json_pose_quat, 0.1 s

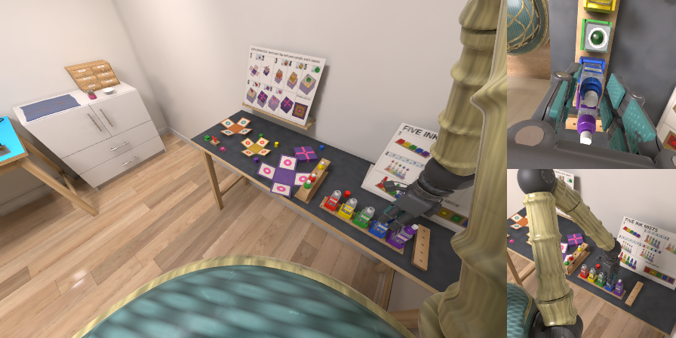R 483 -375 105, 0 0 -100, 80 -60 0, 36. Camera 128 16 623, 67 14 -73, 21 -98 0
{"arm": {"position": [0.483, -0.375, 0.105], "rotation": [0.001, 0.895, 0.446, 0.002], "gripper": 0.036}}

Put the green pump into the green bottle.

{"arm": {"position": [0.483, -0.375, 0.108]}}
